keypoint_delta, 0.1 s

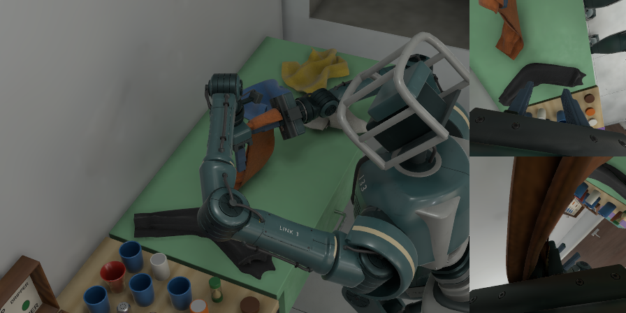R -48 1205 1379, -86 -10 -51, 28 73 -62, 4. L -98 1165 1229, 1 100 0, 51 -1 -86, 50. Base. Camera 2174, -6 68 73, 100 8 0

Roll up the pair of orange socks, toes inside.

R499485501508490491494492510 L500500500
